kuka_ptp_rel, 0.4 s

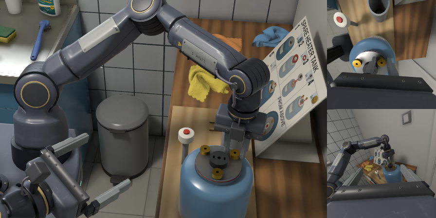R joints 5 -34 -12 143 67 56 81, 299 -138 1173, 63 77 -14, 74 -64 -21, 110. L joints 9 54 49 70 125 -86 118, 564 106 980, 0 0 -100, 97 -23 0, 30. Torso joints 504. Base. Camera 448 -664 1773, -6 75 -66, 100 10 2

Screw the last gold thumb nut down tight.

L: PTP_REL {A1 1.13, A2 2.04, A3 4.02, A4 -0.69, A5 -3.45, A6 -2.21, A7 -32.35}
L: GRIP(20.6)
